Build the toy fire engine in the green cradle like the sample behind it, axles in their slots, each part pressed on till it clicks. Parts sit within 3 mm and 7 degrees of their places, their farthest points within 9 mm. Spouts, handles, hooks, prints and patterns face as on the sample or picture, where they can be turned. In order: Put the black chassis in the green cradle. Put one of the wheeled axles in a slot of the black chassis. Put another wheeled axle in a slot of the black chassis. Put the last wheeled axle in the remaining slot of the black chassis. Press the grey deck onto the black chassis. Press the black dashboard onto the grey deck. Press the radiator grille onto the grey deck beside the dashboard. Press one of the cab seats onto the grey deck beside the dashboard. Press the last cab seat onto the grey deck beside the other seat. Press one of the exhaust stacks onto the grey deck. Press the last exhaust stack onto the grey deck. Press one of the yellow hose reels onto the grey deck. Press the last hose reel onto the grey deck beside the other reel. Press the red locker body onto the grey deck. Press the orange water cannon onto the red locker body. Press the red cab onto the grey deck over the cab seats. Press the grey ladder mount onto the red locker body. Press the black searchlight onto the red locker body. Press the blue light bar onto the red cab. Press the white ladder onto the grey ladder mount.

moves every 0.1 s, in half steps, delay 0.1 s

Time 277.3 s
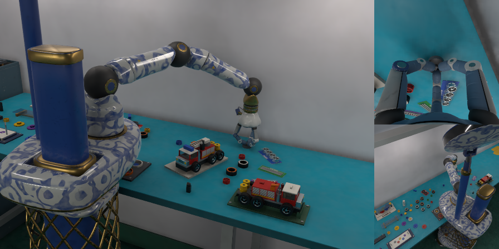C523 R566689646500600499600500493008t500489632i511506632m490506632e493592638

R500504500t500502499i497498498m503498498
Rt500503497i495497496m504497496
Rm503498497
hold
Ri496497498
Rt500503499
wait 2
R498492499
R498478499
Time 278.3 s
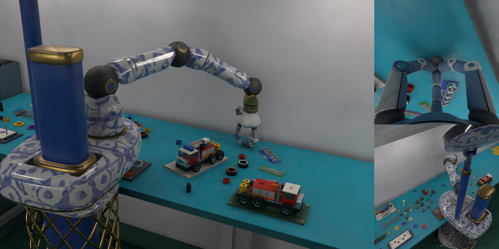C523 R567689646500600499600500493006t500489632i510506632m491505632e493592638

R499456493
R500434484t500504497i495496496m504497497
R498418462
R498410439500496500500t500505497i494495495m506497496
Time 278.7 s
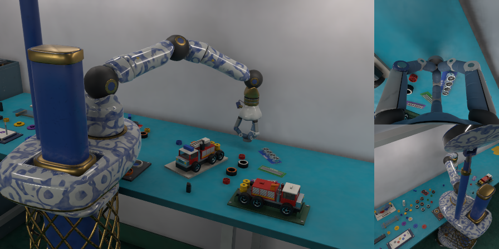C523 R566678644500600499600500493006t500489632i510506633m491505632e492586637

R495416415500484500500
R496430397499470502500t500506496i492494494m507496495e498436467
R497448383499458502500e508446458
R498466374499452502500t500507495i491494493m508495494e514454451
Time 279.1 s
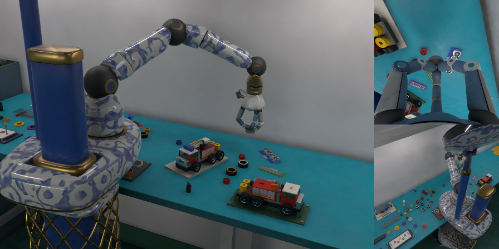C523 R566662625500600499600500508006t500489632i510506633m491505632e490571632

R497482372499450502500t500508495i490493492m509494493e520462445
R497492372500450500500e523470439
R495498371500448500500e525476436
R496500369497448501500
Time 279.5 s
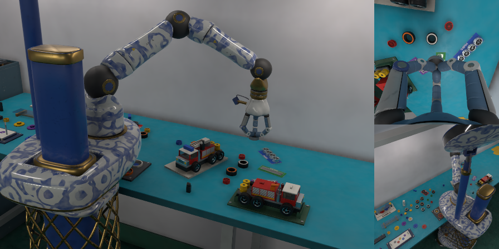C523 R565659599500600500590500543006t500489633i510506633m491505632e494562621

R497500372497448501500
R496500373500448500500
R497498372500448500500
R497498372498450499500
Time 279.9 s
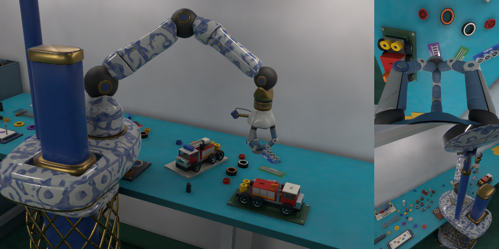C523 R564659572499600500568500573006t500489633i510506633m491505632e499558605

R497500379498456499500e521506431
R497502392498468499500
R497512411497480501500
R497524436497490501500
